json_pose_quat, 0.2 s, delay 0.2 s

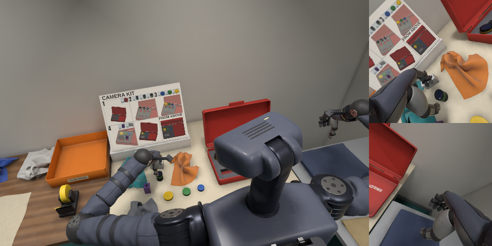R 425 -516 224, 0 0 -100, 99 -16 0, 60, tips 15 10 124, 21 84 125, 4 84 125, -13 85 122, -27 86 109. L 515 259 91, 0 0 -100, -97 25 0, 52, tips 16 -13 124, 24 -80 126, 6 -80 125, -10 -40 66, -22 -40 59. Base. Camera -235 217 977, 76 -11 -64, -20 -98 -7
{"right": {"position": [0.425, -0.516, 0.224], "rotation": [0.001, 0.763, 0.646, -0.001], "gripper": 0.060, "thumb": [0.015, 0.010, 0.124], "index": [0.021, 0.084, 0.125], "middle": [0.004, 0.084, 0.125], "ring": [-0.013, 0.085, 0.122], "little": [-0.027, 0.086, 0.109]}, "left": {"position": [0.515, 0.259, 0.091], "rotation": [0.000, -0.611, 0.792, -0.003], "gripper": 0.052, "thumb": [0.016, -0.013, 0.124], "index": [0.024, -0.080, 0.126], "middle": [0.006, -0.080, 0.125], "ring": [-0.010, -0.040, 0.066], "little": [-0.022, -0.040, 0.059]}, "base": [0.000, 0.000, 0.000]}

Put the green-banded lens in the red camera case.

{"right": {"position": [0.426, -0.517, 0.224], "rotation": [0.001, 0.762, 0.647, -0.001]}, "left": {"position": [0.515, 0.259, 0.080], "rotation": [0.000, -0.611, 0.792, -0.002], "thumb": [0.015, -0.013, 0.124], "middle": [0.006, -0.079, 0.125]}}
